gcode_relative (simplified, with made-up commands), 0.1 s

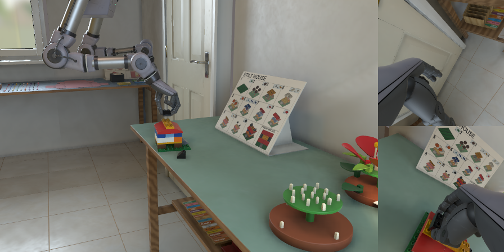R 295 -285 131, -4 2 -100, 100 7 -3, 25, tips 15 27 124, 22 67 126, 5 67 125, -12 43 55, -28 40 51. L 218 358 152, -47 26 -85, -88 -3 48, 96, tips 15 12 123, 26 -105 124, 5 -106 125, -16 -106 122, -39 -101 104. Base. Camera 232 -1608 428, 11 96 -26, 99 -12 0

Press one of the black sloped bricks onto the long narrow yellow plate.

T1 G91 G1 X0.0 Y0.0 Z0.0 A0.0 B0.0 C0.0 S10.2
